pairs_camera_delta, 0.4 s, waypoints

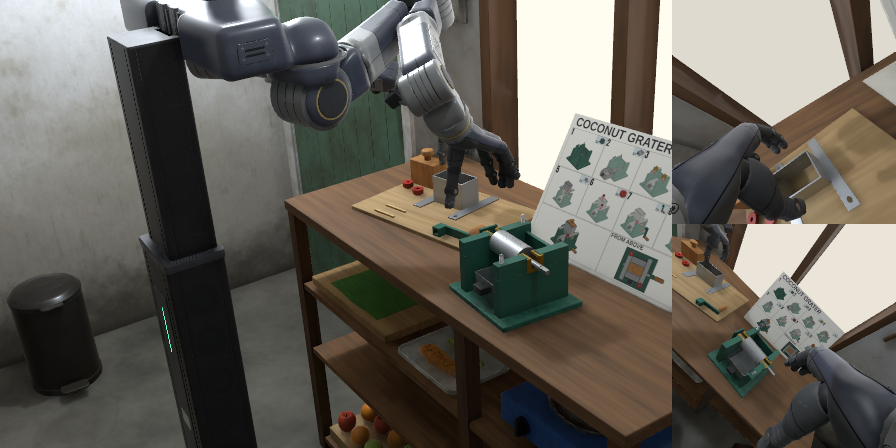R 230 -56 1412, 10 90 42, 76 -34 56, 96, tips 15 -12 123, 21 106 124, 4 106 125, -13 107 122, -28 104 102. L 287 -166 2016, 9 91 40, -79 31 -52, 72, tips 15 -3 125, 24 -90 125, 7 -90 126, -10 -40 66, -21 -39 59. Base. Camera 870, -10 -90 -42

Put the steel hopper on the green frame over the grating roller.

R: position x=+0 y=+0 z=+0 rotation rx=+0.2 ry=+0.5 rz=+0.3 | L: position x=+0 y=+18 z=+39 rotation rx=+0.2 ry=-1.4 rz=-1.4 grip=-1 thumb thumb_x=+0 thumb_y=+0 thumb_z=+0 index index_x=+0 index_y=+0 index_z=+0 middle middle_x=+0 middle_y=+0 middle_z=+0 little little_x=+0 little_y=+0 little_z=+0
